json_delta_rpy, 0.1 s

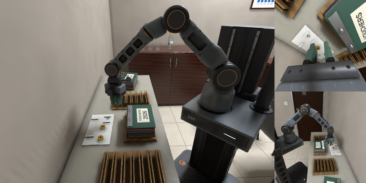R 368 -382 132, 0 0 -100, -29 96 0, 24. Base. Camera 785 213 569, -61 -64 -46, -72 69 -1

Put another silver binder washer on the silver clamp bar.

{"arm": {"position": {"x": 6.2, "y": -8.3, "z": -7.9}, "rotation": {"roll": 0.1, "pitch": 0.1, "yaw": 4.3}}}
